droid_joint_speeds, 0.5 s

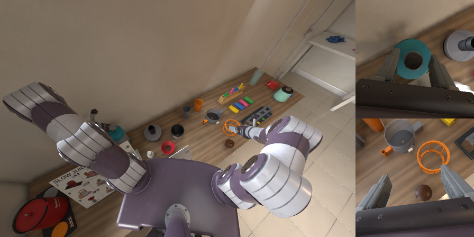R joints 40 -3 87 71 -86 -30 -138, 433 -356 254, 63 11 -77, 18 -98 0, 94. L joints 61 31 24 108 89 25 36, 337 491 268, 49 2 -87, 2 -100 -1, 56. Torso joints 891. Base. Camera 11 8 953, 54 6 -84, 10 -99 0

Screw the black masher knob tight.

[0.00, 0.00, 0.00, 0.00, 0.00, 0.00, 0.00, 0.00, -0.16, 0.31, -0.61, 0.08, -1.52, -0.04, 1.20, 0.40, 0.000, 0.000, 0.000, 0.000]
